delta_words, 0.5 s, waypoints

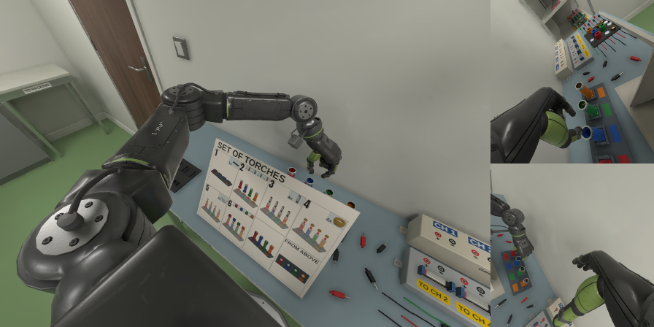R 388 86 206, 0 100 -1, 14 1 99, 96, tips 15 -12 123, 21 106 124, 4 106 125, -13 107 122, -28 104 102. L 233 441 369, 1 100 3, -90 -1 44, 12, tips 16 -28 124, 15 -66 126, 6 -43 69, -10 -40 60, -21 -39 55. Base. Head 38 47. Camera 616, 0 73 68, 100 0 0

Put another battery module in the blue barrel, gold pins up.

R left 2 up 2 away 1 tipaway 0 L left 120 up 53 away 48 tipnear 1 ccw 40 open 1t500500500i500500500m500500504r500500505l500500503 B500500500
